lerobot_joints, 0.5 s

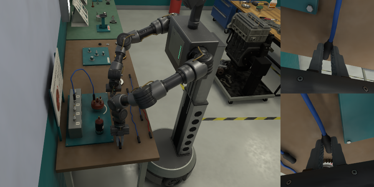R joints 76 -7 -128 63 -73 -3 -102, 511 -132 46, 0 -38 -93, 100 -5 2, 16. L joints 77 22 -123 75 -68 -16 -123, 527 339 45, 2 37 -93, -100 2 -1, 16. Torso joints 893. Base. Camera 693 1225 1251, -21 -72 -66, -97 21 8
{"right_j1.pos": 76.4, "right_j2.pos": -6.8, "right_j3.pos": -127.8, "right_j4.pos": 62.6, "right_j5.pos": -73.3, "right_j6.pos": -2.7, "right_j7.pos": -101.7, "right_grip.pos": 15, "left_j1.pos": 77.0, "left_j2.pos": 22.3, "left_j3.pos": -122.8, "left_j4.pos": 75.2, "left_j5.pos": -68.3, "left_j6.pos": -15.6, "left_j7.pos": -122.8, "left_grip.pos": 15, "t1.pos": 893.3, "forward.pos": 0.0, "left.pos": 0.0, "turn_left.pos": 0.0}

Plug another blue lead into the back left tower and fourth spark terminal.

{"right_j1.pos": 86.3, "right_j2.pos": 10.6, "right_j3.pos": -115.0, "right_j4.pos": 85.2, "right_j5.pos": -64.4, "right_j6.pos": -11.1, "right_j7.pos": -90.0, "right_grip.pos": 0, "left_j1.pos": 81.9, "left_j2.pos": 33.5, "left_j3.pos": -111.3, "left_j4.pos": 88.3, "left_j5.pos": -59.2, "left_j6.pos": -9.0, "left_j7.pos": -121.7, "left_grip.pos": 0, "t1.pos": 893.3, "forward.pos": 0.0, "left.pos": 0.0, "turn_left.pos": 0.0}
